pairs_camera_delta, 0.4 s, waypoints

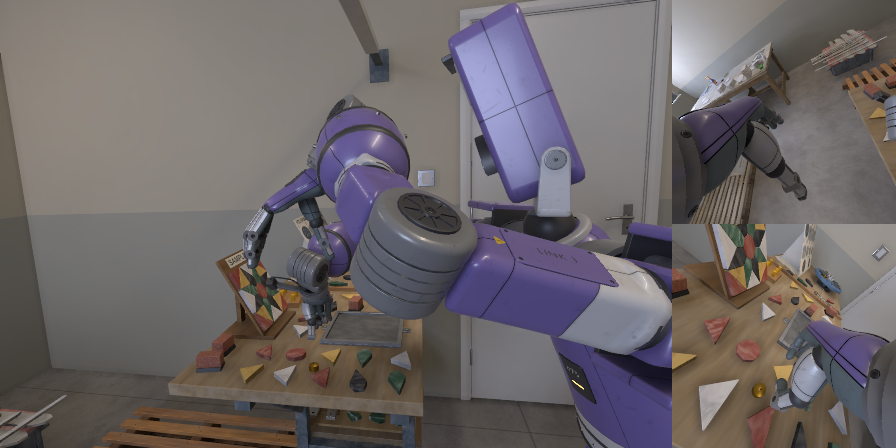R -50 266 947, 4 99 15, 13 -15 98, 21, tips 17 22 106, 17 73 107, 7 43 74, -10 40 66. L -70 50 621, 5 99 15, 99 -6 12, 96, tips 15 12 123, 21 -106 124, 4 -106 125, -13 -107 122. Base. Camera 480, -5 -99 -15

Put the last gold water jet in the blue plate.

R: position x=-3 y=+43 z=-9 rotation rx=+0.5 ry=+10.0 rz=+1.3 grip=+1 thumb thumb_x=+0 thumb_y=+0 thumb_z=+0 index index_x=+0 index_y=+0 index_z=+0 middle middle_x=+0 middle_y=+0 middle_z=+0 ring ring_x=+0 ring_y=+0 ring_z=+0 | L: position x=+0 y=+1 z=+0 rotation rx=+0.0 ry=+0.0 rz=-0.1 | base forward=+0 left=+0 turn_left=+0.0
